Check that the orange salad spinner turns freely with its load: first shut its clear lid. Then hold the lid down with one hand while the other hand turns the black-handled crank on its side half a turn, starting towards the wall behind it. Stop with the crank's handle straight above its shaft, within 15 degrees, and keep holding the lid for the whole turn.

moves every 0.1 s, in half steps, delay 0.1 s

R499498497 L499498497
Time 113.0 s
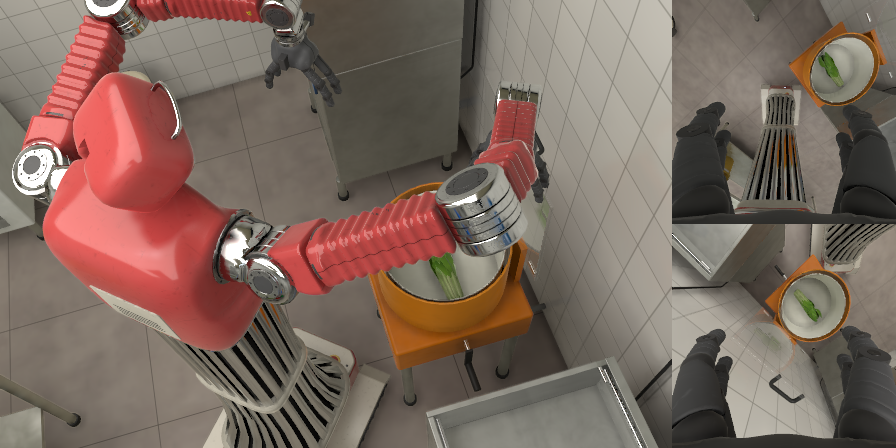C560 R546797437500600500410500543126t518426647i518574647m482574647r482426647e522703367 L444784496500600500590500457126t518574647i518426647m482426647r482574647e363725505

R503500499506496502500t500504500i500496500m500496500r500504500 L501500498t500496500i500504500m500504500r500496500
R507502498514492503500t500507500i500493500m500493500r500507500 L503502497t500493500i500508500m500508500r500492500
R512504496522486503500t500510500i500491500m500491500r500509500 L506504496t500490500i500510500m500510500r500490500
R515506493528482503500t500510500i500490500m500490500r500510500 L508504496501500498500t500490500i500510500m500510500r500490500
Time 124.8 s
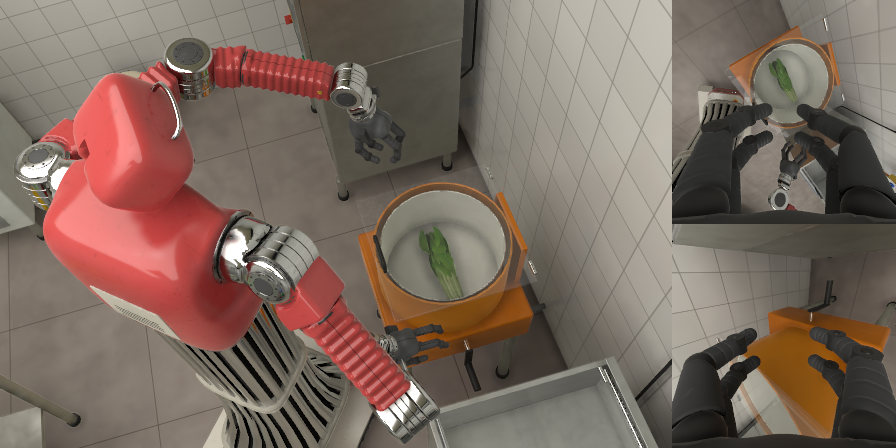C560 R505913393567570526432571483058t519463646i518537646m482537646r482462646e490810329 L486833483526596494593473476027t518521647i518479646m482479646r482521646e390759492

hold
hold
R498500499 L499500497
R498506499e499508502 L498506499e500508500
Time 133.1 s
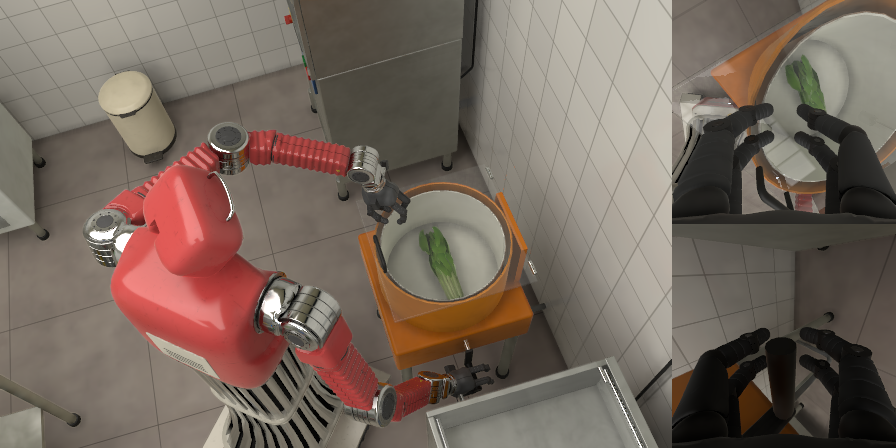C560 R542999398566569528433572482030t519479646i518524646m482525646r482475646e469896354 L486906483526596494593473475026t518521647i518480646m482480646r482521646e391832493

R506498502t500505500i500496500m500496500r500504500 Li500492502
R514498503499502496500t500505500i500496500m500496500r500504500 Lm500490503
R525494507501502492500t500505500i500496500m500496500r500504500
R533490509502502488500t500505500i500496500m500496500r500504500 Li500492503
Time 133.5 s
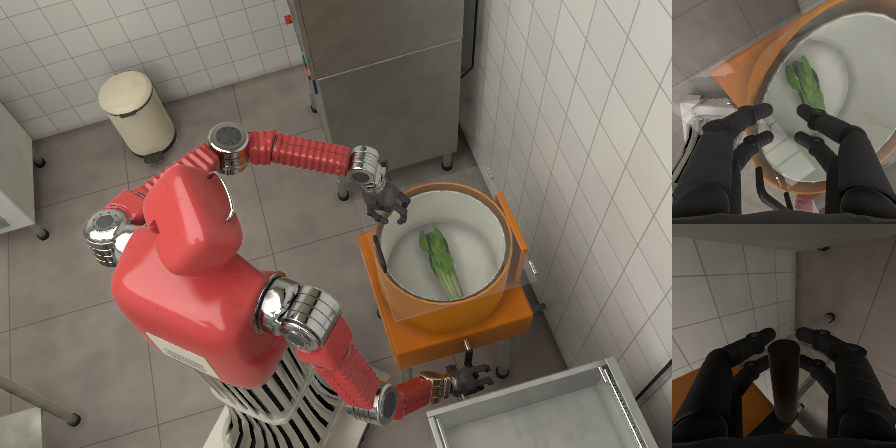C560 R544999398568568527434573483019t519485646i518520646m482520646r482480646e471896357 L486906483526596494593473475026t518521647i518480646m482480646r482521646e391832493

R543484510501504484500t500504500i500496500m500496500r500504500 Lm500489503
R547478510500504483500t500504500i500496500m500496500r500504500 Li500491503
R551470511500504481500t500504500i500501500m500499500r500504500
R564456516503504480500t500504500i500501500m500501500r500504500
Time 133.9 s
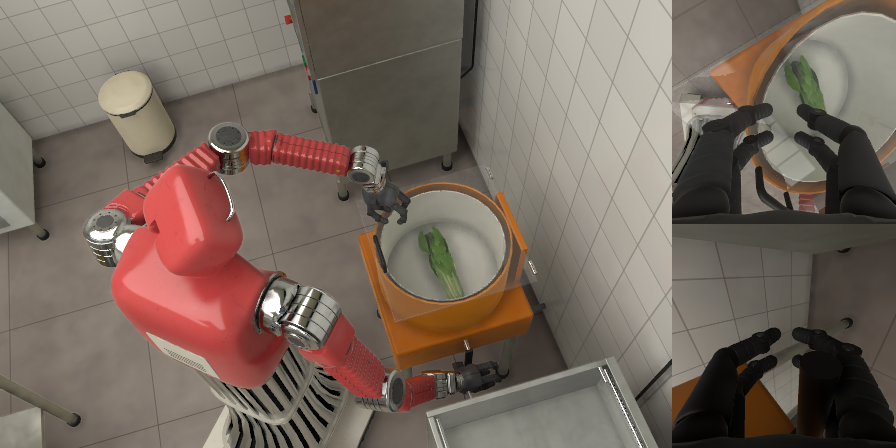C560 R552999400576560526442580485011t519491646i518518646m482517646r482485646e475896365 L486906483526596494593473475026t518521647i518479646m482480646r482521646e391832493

R566442516501506479500t500504500r500504500
R562430515500508483500t500503500i500499500m500499500r500504500 Lm500490503
R551430511499508489500i500499500m500499500r500504500
R535434503499506491500r500504500e480502453
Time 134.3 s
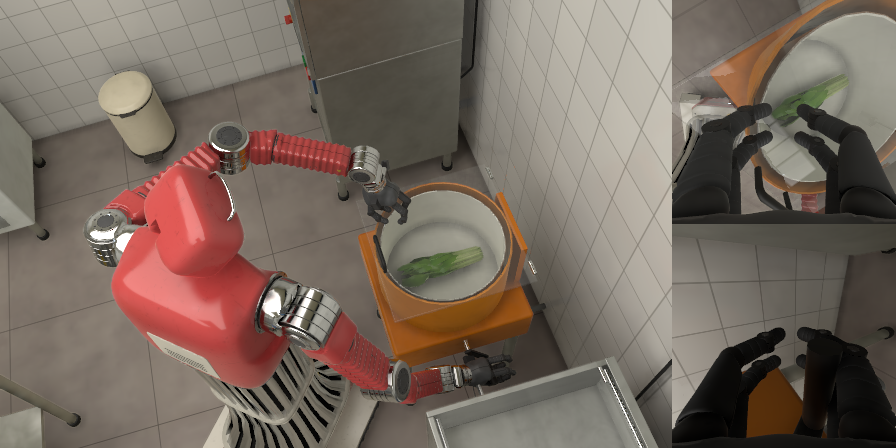C560 R564992403586545524457589489011t519495646i518522647m482522647r482489646e477895363 L486906483526596494593473475027t518521647i518479647m482479646r482521646e391832493

R519434500499506489500r500505500e468504453
R508430501500506487500r500505500
R498430499500506487500t500503499i500495499m500494499r500504499
R491428497500506487500t500510495i500483494m500482494r500513493
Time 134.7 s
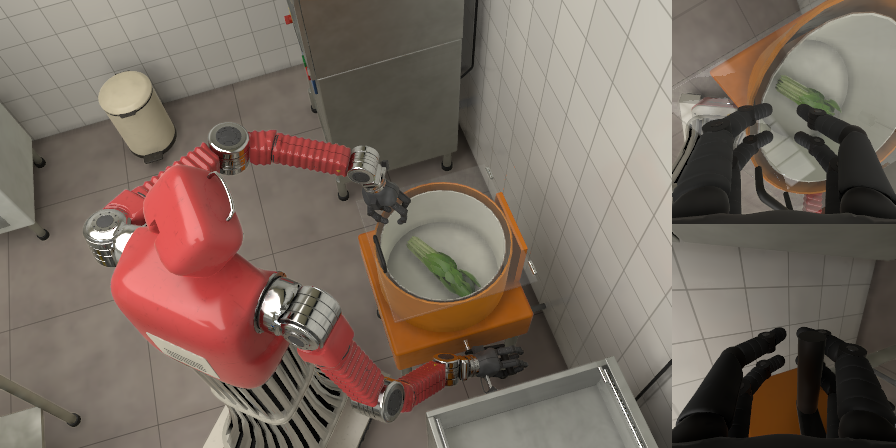C560 R568977403591537520464593491012t519496646i518524647m482523647r482495646e470895354 L486906483526596494593473475027t518521647i518479647m482479646r482521646e391832493

R475428493499506489500t500518490i500469487m500469487r500523485
R461430491499506491500t500519487i500465482m500465481r500526481
R451438488500506494500t500513492i500475488m500475487r500517488
R453448488499506496500t500507496i500485494m500484493r500509495
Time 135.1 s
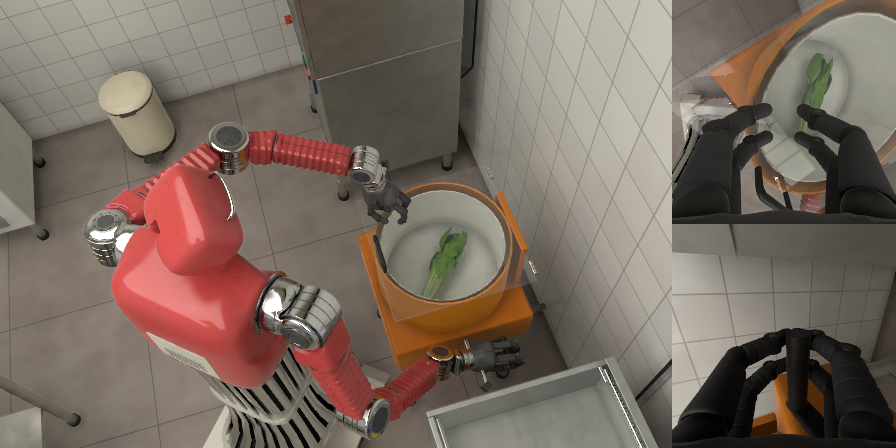C560 R563962402594529516472596493000t519503643i518513644m482513644r482504641e460895345 L486906483526596494593473475026t518521647i518479647m482479646r482521646e391832493

R449464489499506497500t500514491i500476487m500475487r500518488 Lm500489503
R445472488499506496500t500493503i500506502m500502502r500492505
R441480486i500505501m500500502r500493505
R445486488500504500500m500499502
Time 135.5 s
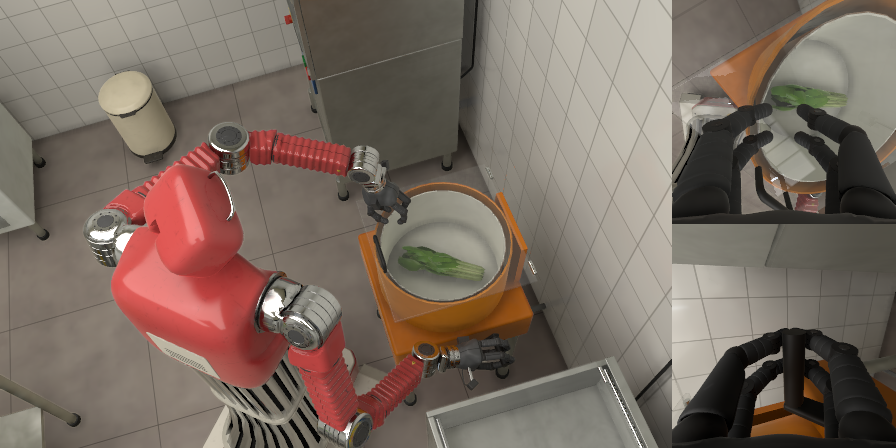C560 R554953399596526512475596493001t519497646i518514646m482514646r482500643e450894339 L486906483526596494593473475026t518521647i518479647m482479646r482521646e391832493

R456490491500504500500i500502501m500497501
R462494493498504499500t500502499m500495500 Lm500488503
R468498495501504498500m500495500
R472502495m500494500
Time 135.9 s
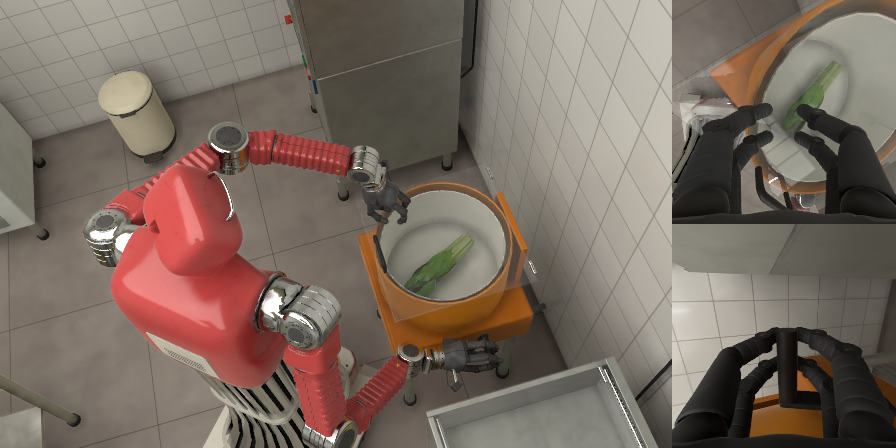C560 R546950397596526510475597493011t518491648i518518647m482511647r482495647e444893337 L486906483526596494593473475027t518521647i518479647m482479646r482521646e391832493

R478502497500502500500t500512495i500488496m500490495r500511495
R482504498t500521489i500476489m500478487r500524486
R486506497t500529483i500466481m500468479r500534477
R485506499i500468482m500469479
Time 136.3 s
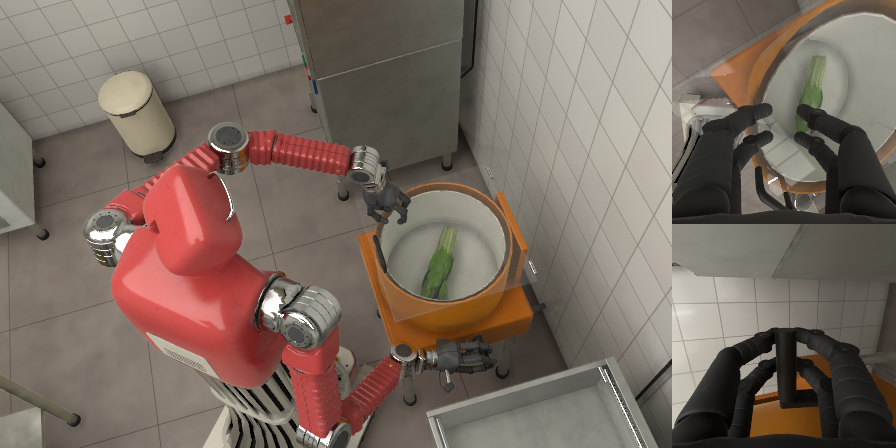C560 R543949396597525508476597493006t518492647i518514646m482507646r482498645e442892336 L486906483526596494593473475027t518521647i518479647m482479646r482521646e391832493

R487508500t500526485i500470483r500530479
hold
hold
R494510500501502503500m500470480 Lm500487504
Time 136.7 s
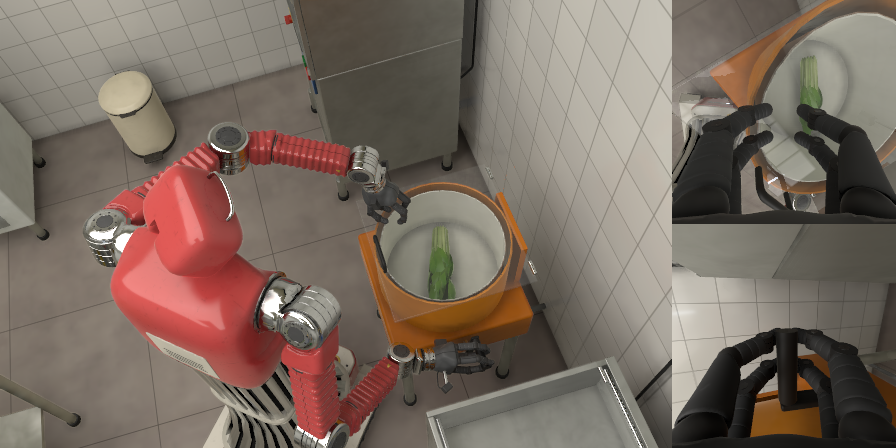C560 R542949396597524508476597493003t518494646i518513645m482507645r482499645e441892336 L486906483526596494593473475026t518521647i518479647m482479646r482521646e391832493

hold
hold
R487508500t500513494i500484493m500483492r500516491 Lm500487503
R482506498t500499500i500499500m500499500r500501500
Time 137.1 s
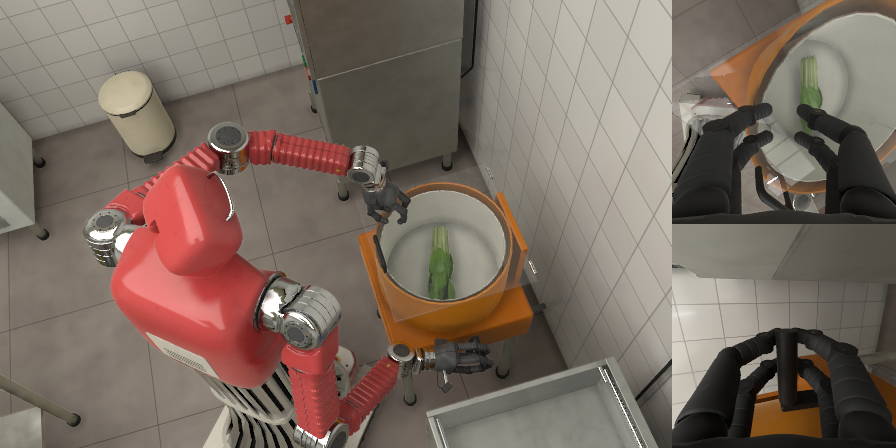C560 R542949396597525508476597494004t518493646i518513645m482507645r482499645e441892336 L486906483526596494593473475027t518521647i518479647m482479647r482521646e391832493

R482504498i500500499m500501500r500499500
R485504499i500500499
Rt500501499i500500499r500501499
Rt500500499i500501500m500500499r500500499
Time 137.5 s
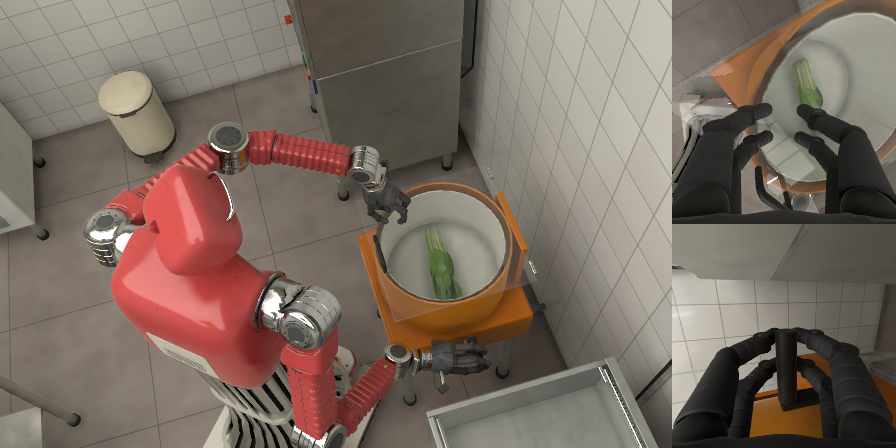C560 R539949395596525507475597494008t518490647i518514646m482510646r482496646e439892335 L486906483526596494593473475027t518521647i518479647m482479647r482521646e391832493

R497502501t500496499i500505500m500503499r500496499 Li500491502
Rt500491499i500509500m500508500r500488500
Rt500487499i500512501m500511501r500484501
R497498501t500488500i500513501m500513501r500483502 L496510501
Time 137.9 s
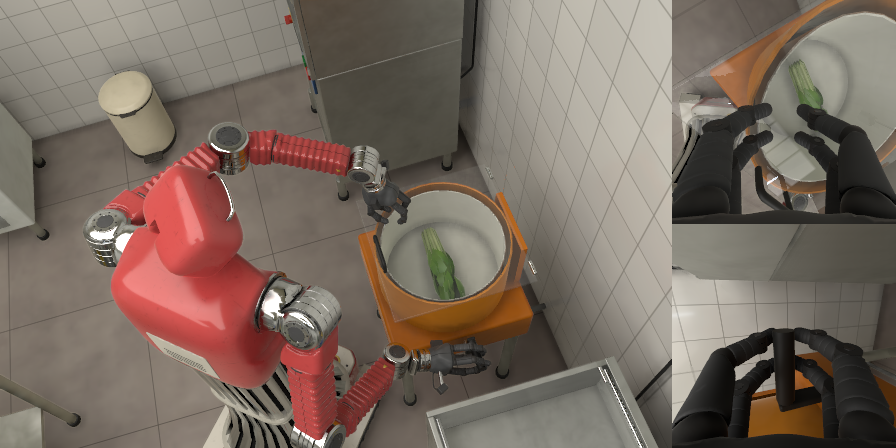C560 R539950395596526508475597494017t518485646i518519646m482513646r482492645e439892335 L486906483526596494593473475027t518521647i518479647m482479647r482521646e391832493

R485494499t500490500i500513500m500513500r500485501 L496492501
R471490498t500491500i500512500m500512500r500487500 L493468502i500492502
R457484496t500491500i500512500m500512500r500488500 L493440502i500498500
R447480494i500508500m500508500r500491500 L496420501i500505499m500505499
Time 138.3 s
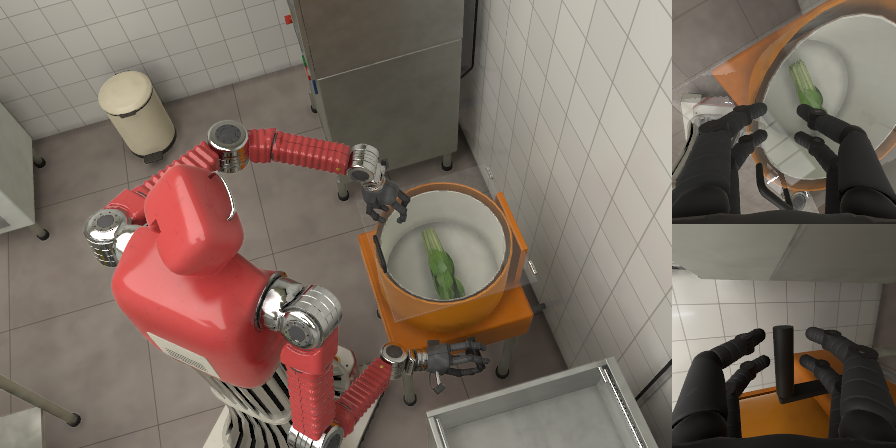C560 R535949395596526508475597494050t518469646i518536646m482530646r482471646e435890333 L486902484526596494593473475034t518521647i518471649m482468650r482521646e390828495

R444474491i500503500 L496416499i500507498m500510497
R442472491 L496420499m500510498
R448472491i500498500 L496430501m500506498
R457474490i500497500 L496446501
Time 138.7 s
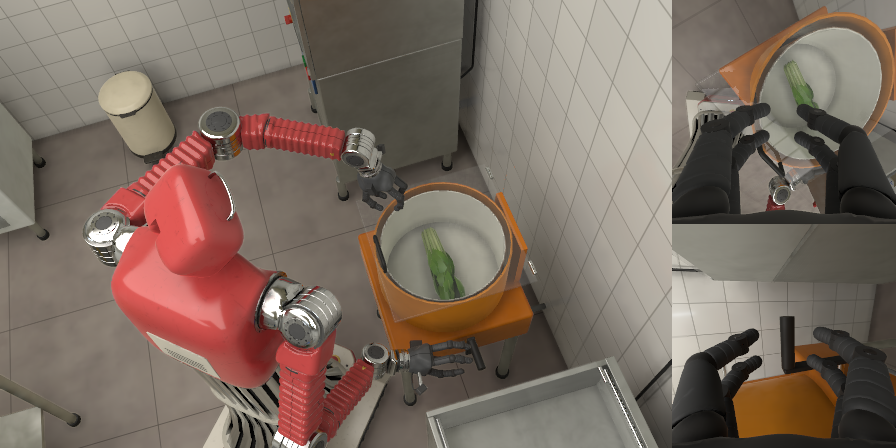C560 R523943393596526508474596494060t518465646i518541646m482536646r482464646e426886329 L485885484526596494593473475028t518521647i518478647m482477647r482521646e388819498

R475482493i500497500 L498468499i500501500
Ri500497500
hold
Ri500498500
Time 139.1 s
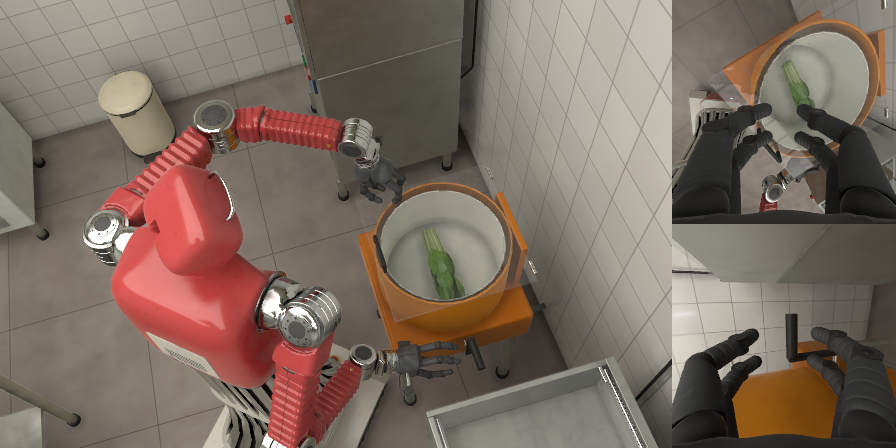C560 R518940392596526508475597494057t518465646i518537646m482536646r482464646e423884327 L484880484526596494593473475027t518521647i518479647m482479646r482521646e388817498

hold
hold
hold
hold
